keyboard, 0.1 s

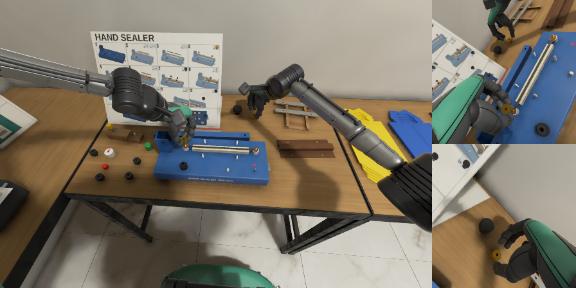R 137 455 507, 0 100 1, -19 -1 98, 33, tips 15 23 124, 24 71 125, 6 71 125, -10 40 66, -21 39 59. L -98 401 335, -4 99 -9, -56 -10 -83, 13, tips 15 -32 124, 24 -60 126, 6 -60 125, -10 -43 56, -22 -42 51. Base. Head 4 43. Camera 495, -1 79 62, 100 1 0

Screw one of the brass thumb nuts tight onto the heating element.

L> f1 x13
